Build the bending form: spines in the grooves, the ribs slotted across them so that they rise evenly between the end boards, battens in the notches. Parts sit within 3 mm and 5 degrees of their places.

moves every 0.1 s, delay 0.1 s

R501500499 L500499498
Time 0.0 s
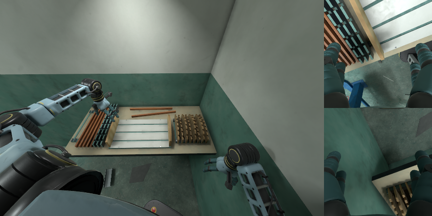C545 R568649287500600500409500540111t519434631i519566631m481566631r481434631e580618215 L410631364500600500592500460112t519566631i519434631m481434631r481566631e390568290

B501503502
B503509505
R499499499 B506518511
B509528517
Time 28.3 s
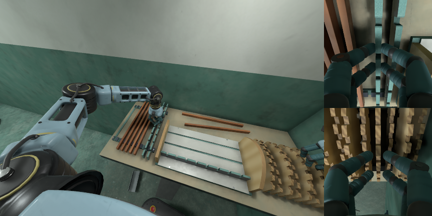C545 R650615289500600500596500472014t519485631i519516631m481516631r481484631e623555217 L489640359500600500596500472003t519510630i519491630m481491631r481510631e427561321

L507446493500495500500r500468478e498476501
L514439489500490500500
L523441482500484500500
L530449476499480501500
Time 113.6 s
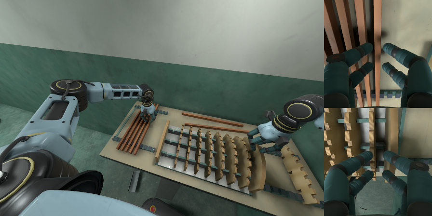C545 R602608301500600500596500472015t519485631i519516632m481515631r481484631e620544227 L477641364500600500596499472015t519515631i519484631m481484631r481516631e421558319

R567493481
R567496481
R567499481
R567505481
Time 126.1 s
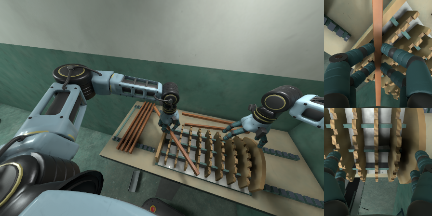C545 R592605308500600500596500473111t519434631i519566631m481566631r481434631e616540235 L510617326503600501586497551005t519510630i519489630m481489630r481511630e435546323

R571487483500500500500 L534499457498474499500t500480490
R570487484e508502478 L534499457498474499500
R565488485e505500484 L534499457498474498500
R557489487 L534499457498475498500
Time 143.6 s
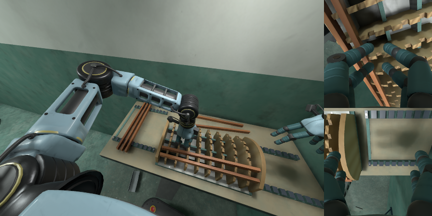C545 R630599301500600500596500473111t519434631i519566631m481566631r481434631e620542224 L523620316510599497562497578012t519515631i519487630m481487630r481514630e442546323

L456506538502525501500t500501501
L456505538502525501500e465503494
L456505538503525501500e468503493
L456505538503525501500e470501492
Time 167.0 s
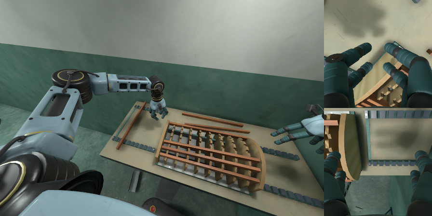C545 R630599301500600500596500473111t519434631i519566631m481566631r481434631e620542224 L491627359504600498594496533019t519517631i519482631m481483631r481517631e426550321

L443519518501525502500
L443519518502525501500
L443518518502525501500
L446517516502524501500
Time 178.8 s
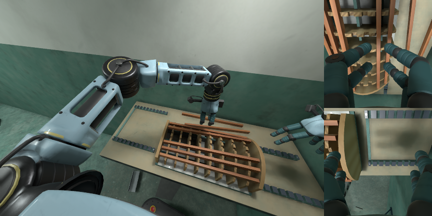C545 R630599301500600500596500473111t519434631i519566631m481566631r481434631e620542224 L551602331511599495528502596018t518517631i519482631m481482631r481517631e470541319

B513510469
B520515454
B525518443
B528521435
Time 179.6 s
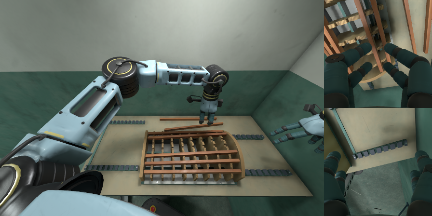C544 R628599303499600501596501473111t519434631i519566631m481566631r481434631e617542233 L549601334510599496528501596018t518517631i519482631m481482631r481517631e464542322

B519514457
B512509472
B505504487
hold
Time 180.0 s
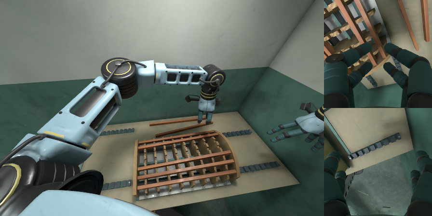C545 R628599303500600499596500473111t519434631i519566631m481566631r481434631e618542229 L549602334511599494528503596018t518517631i519482631m481482631r481517631e467542321

hold
hold
hold
hold
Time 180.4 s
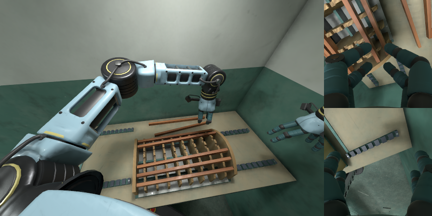C544 R628599305500600500596500473111t519434631i519566631m481566631r481434631e617542233 L549602335511599495528502596018t518517631i519482631m481482631r481517631e466542325

hold
hold
hold
hold
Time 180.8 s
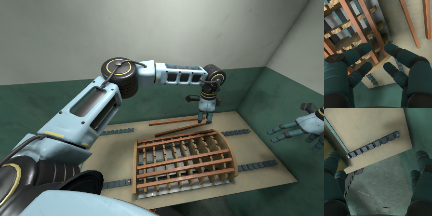C544 R628599304500600500596500473111t519434631i519566631m481566631r481434631e617542232 L549602335511599495528502596018t518517631i519482631m481482631r481517631e466542324

hold
hold
hold
hold
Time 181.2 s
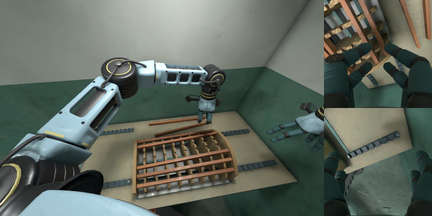C544 R628599304500600500596500473111t519434631i519566631m481566631r481434631e617542232 L549602335511599495528502596018t518517631i519482631m481482631r481517631e467542324

L497506503500498500500
L494511506500496501500
R499501502 L490521511500492502500
L487529516500489502500
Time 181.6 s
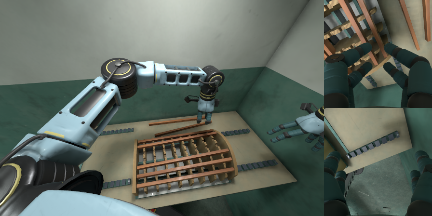C544 R628599304500600500596500473111t519434631i519566631m481566631r481434631e617542232 L547605336510599496524502597018t518517631i519482631m481482631r481517631e466543324

L483539520500486503500
L479546523500483503500
L477550525500481504500
L476552526500480504500
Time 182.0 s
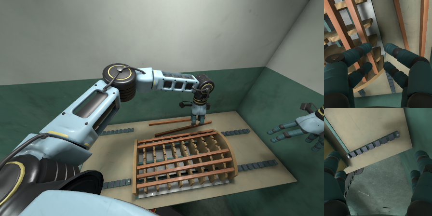C544 R628599304500600500596500473111t519434631i519566631m481566631r481434631e617542232 L541618342507600497507503600018t518517631i519482631m481482631r481517631e464548326

L476552526501480504500
L477552526501480504500
L479548524501482504500
L481542521501484504500
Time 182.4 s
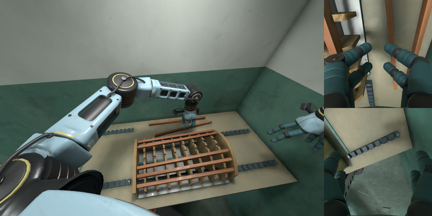C544 R628599304500600500596500473111t519434631i519566631m481566631r481434631e617542232 L534632349504600498487502599018t518517631i519482631m481482631r481517631e463554326

L485533517501487503500
L489525512501491502500
L494515508501495501500
L497508505
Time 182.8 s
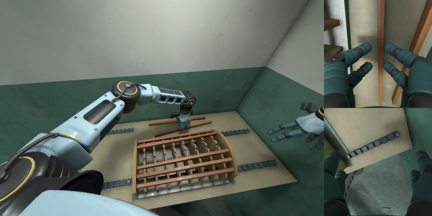C544 R628599304500600500596500473111t519434631i519566631m481566631r481434631e617542232 L530642354500600499473501596018t518517631i519482631m481482631r481517631e464560326

hold
hold
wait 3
L501503503
L502503504
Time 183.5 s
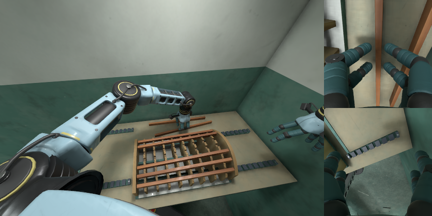C544 R628599304500600500596500473111t519434631i519566631m481566631r481434631e617542232 L529643355500600500472500596018t518517631i519482631m481482631r481517631e464561326

hold
L501503503
hold
hold
hold
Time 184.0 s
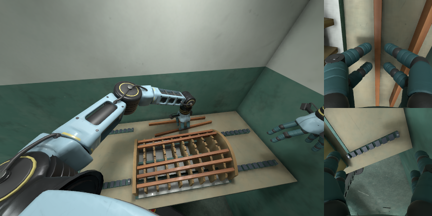C544 R628599304500600500596500473111t519434631i519566631m481566631r481434631e617542232 L530644355500600500472500596018t518517631i519482631m481482631r481517631e465562325

L499508501
L499515501
L499519501
L499519501t500496501i500506500m500505500r500495500
L500515501
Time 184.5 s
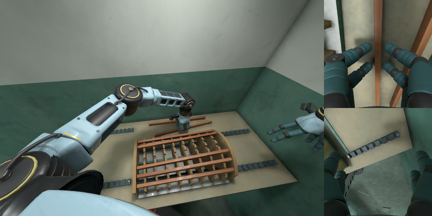C544 R628599304500600500596500473111t519434631i519566631m481566631r481434631e617542232 L529647355500600500472500596018t518517631i519482631m481482631r481517631e466564325

L500511501t500496500m500505500r500495500
Lt500494500i500506500m500505500r500495500
L500503502t500498500i500501500m500505500r500499500
Lt500496498i500508497m500507497r500493497
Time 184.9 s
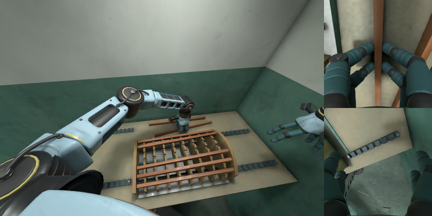C544 R628599304500600500596500473111t519434631i519566631m481566631r481434631e617542232 L529650355500600500472500596009t518513631i519487632m481487631r481513631e466566324

L500500502t500487493i500521489m500520490r500480490
L500495502t500479488i500532480m500531481r500468481
L500487502t500477487i500534477m500533478r500466478
L499474500t500478488
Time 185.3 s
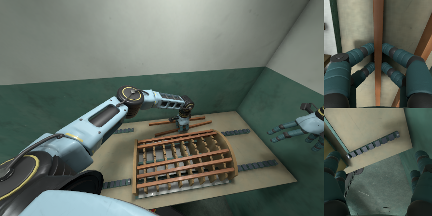C544 R628599304500600500596500473111t519434631i519566631m481566631r481434631e617542232 L529650355500600500472500596006t518511630i519489631m481489631r481511631e466565324

L498462496
L494451488500501499500
L491445479500502498500
L486445467499504497500e467456505
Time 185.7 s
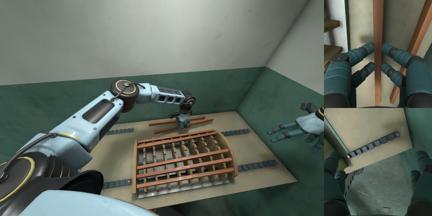C544 R628599304500600500596500473111t519434631i519566631m481566631r481434631e617542232 L528637353501600501473500596005t518511630i519489631m481489631r481511631e459555327

L481450457499504496500e463457502
L477458449499505495500
L475466443499505495500
L474472439499506495500
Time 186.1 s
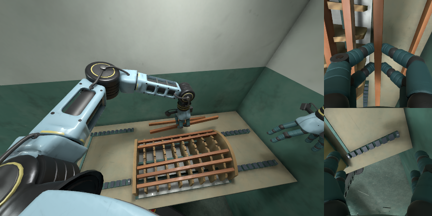C544 R628599304500600500596500473111t519434631i519566631m481566631r481434631e617542232 L524622341505600501476500597005t518511630i519489631m481489631r481511631e448545328

L474479438499506495500
L475490443499506495500
L478502451499505496500
L484512466
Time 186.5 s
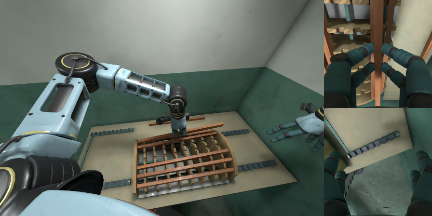C544 R628599304500600500596500473111t519434631i519566631m481566631r481434631e618542232 L516614321511599501483501598005t518511630i519489631m481489631r481511631e435539326

L491518480498502498500e506500500
L496515492
hold
hold
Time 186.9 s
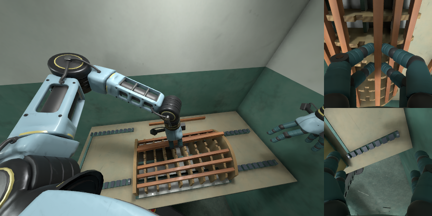C544 R628599304500600500596500473111t519434631i519566631m481566631r481434631e618542232 L513618312514599500486502599005t518511630i519489631m481489631r481511631e432540326

L499502501500500500500
hold
hold
hold
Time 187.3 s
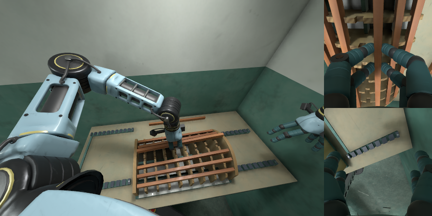C544 R628599304500600500596500473111t519434631i519566631m481566631r481434631e618542232 L513618311514599500486502599005t518511630i519489631m481489631r481511631e432540326

L499505501508499501500t500479489
L498509500515498502500
L498513498521497503500
L500514497521497503500
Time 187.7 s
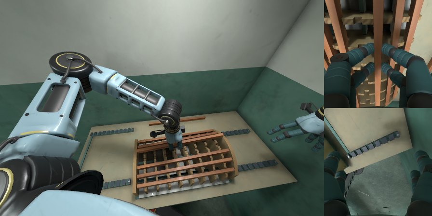C544 R628599304500600500596500473111t519434631i519566631m481566631r481434631e618542232 L512619311513599507485495599005t518511630i519489631m481489631r481511631e434538326

L501512496515498502500
L501508497507499500500
L500506500496500499500
L499506503488501498500
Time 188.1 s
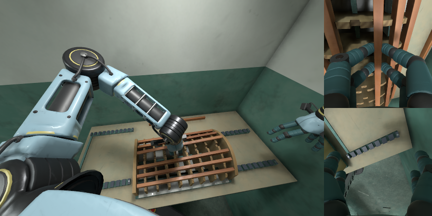C544 R628599304500600500596500473111t519434631i519566631m481566631r481434631e617542232 L512623310509596526483476596005t518511630i519489631m481489631r481511631e443537326

L499508506482502497500
L499509507480503497500
L500507507484503497500
L500505505489502498500
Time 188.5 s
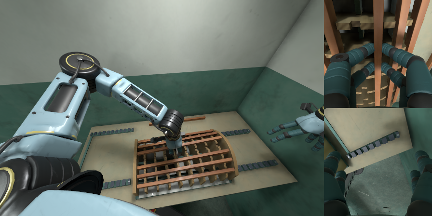C544 R628599304500600500596500473111t519434631i519566631m481566631r481434631e618542231 L513625311512599507484495599005t518511630i519489631m481489631r481511631e436542326

L500503504
hold
L500503503499500500500
hold
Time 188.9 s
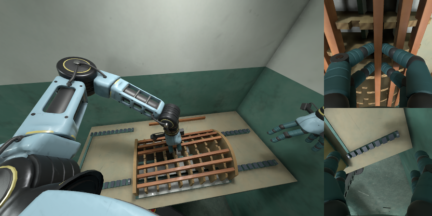C544 R628599304500600500596500473111t519434631i519566631m481566631r481434631e618542232 L513626312514599500486502599005t518511630i519489631m481489631r481511631e434543327

hold
Lt500480489m500533477
L499502502
hold
L498502502t500489496i500519491m500518491r500482492
Lt500499500i500499500m500499500r500499500
Lt500502500i500498500m500498500r500502500
Lt500504500i500496500m500496500r500504500
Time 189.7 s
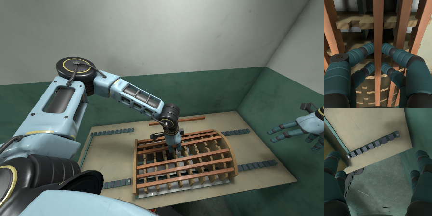C544 R628599304500600500596500473111t519434631i519566631m481566631r481434631e618542232 L512625312514599500486502599008t518512631i519488631m481487631r481512631e433543327

hold
hold
Li500498500m500498500r500502500
Lt500502500i500498500m500498500r500502500
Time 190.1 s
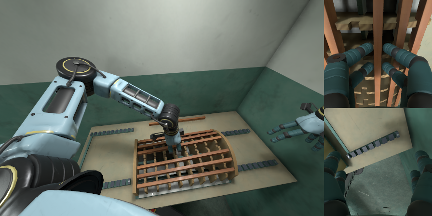C544 R628599304500600500596500473111t519434631i519566631m481566631r481434631e618542232 L512626312514599500485502599015t518515631i519484631m481484631r481515631e434543327

L500498502r500502500
L499492502
L500483505i500499500
L501473510
L505473523500500502500e508484498
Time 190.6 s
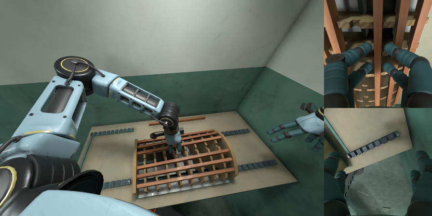C544 R628599304500600500596500473111t519434631i519566631m481566631r481434631e618542232 L512623312514599500485502599018t518517631i519483631m481483631r481517631e433542326

L509481540500500503500e515489500
L514495554500500504500t500513501i500488500m500487500r500513500e524497503
L516509561500499504500t500519501i500482500m500482500r500518500e529506505
L516519563500499504500e533510505
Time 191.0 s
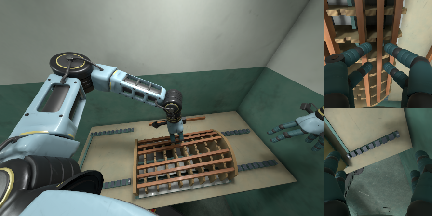C544 R628599305500600500596500473111t519434631i519566631m481566631r481434631e618542232 L515616322511599500485502599022t518519631i519481631m481481631r481519631e434540326

L515525563500499504500m500490500r500510500
L515527562501500504500
L515528562501500504500
L514530561501500504500
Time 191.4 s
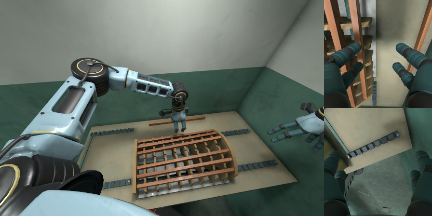C544 R628599304500600500596500473111t519434631i519566631m481566631r481434631e618542232 L520622342507600499484502599054t518536632i519465631m481466631r481535631e444545328

L514534560501500504500
L513537554501499504500
L511540544
L508538532502500502500
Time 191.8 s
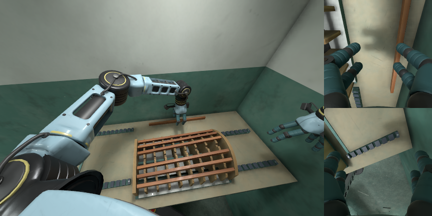C544 R628599304500600500596500473111t519434631i519566631m481566631r481434631e617542231 L524633362501600498484502599055t518536631i519465631m481465631r481535631e463558326

L505533520502500501500
L502524511
L501515506
hold
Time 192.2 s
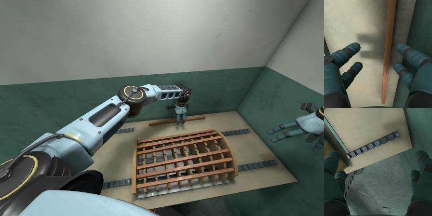C544 R628599304500600500596500473111t519434631i519566631m481566631r481434631e617542231 L526642368500600499484501599055t518536631i519465631m481465631r481535631e469564323

hold
hold
hold
L501509502
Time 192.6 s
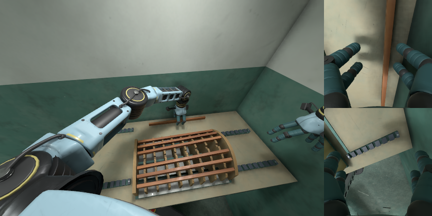C544 R628599304500600500596500473111t519434631i519566631m481566631r481434631e617542232 L526643368500600500484500599055t518536631i519465631m481465631r481535631e470565323

L501515502
L501520502
L501521503
L501519503
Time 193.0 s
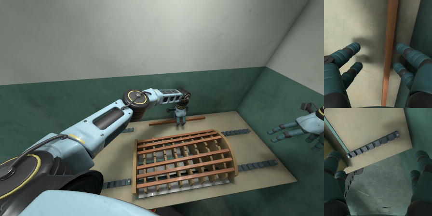C544 R628599304500600500596500473111t519434631i519566631m481566631r481434631e617542232 L526647368500600500484500599055t518536631i519465631m481465631r481535631e471568322

L501516503
L501511500
L501507498
L501504496
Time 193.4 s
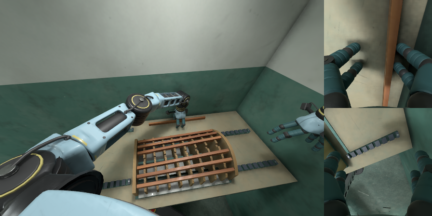C544 R628599304500600500596500473111t519434631i519566631m481566631r481434631e617542232 L526651368500600500484500599055t518536631i519465631m481465631r481535631e473571320

L501502496
L501502495
L502502495
L502502495
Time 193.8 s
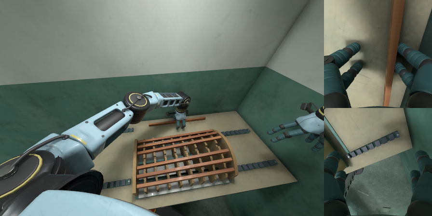C544 R628599304500600500596500473111t519434631i519566631m481566631r481434631e617542232 L526651365500600500484500599055t518536632i519465631m481465631r481536631e471570322

L501502495
hold
L497501501
L489500507
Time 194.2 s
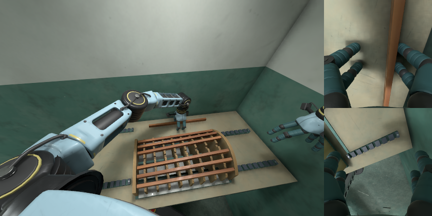C544 R628599304500600500596500473111t519434631i519566631m481566631r481434631e617542232 L527651364500600500484500599055t518536632i519465631m481465631r481536631e470569322

L482498512t500494500i500506500m500506500r500494500
L481498513t500488500i500512500m500512500r500488500
L485499511t500488500i500512500m500512500r500488500
L491500508t500495499i500507499m500507499r500493499
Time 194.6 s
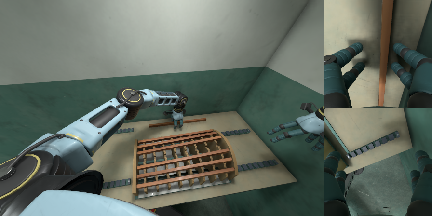C544 R628599304500600500596500473111t519434631i519566631m481566631r481434631e618542232 L521650366500600500484500599037t518526632i519473631m481473631r481527632e465567324

Lt500485495i500522493m500522493r500478493
Lt500495499i500506499m500506499r500494499
L500502504t500489497i500515495m500515495r500485495
Lt500504502i500493503m500493503r500506503
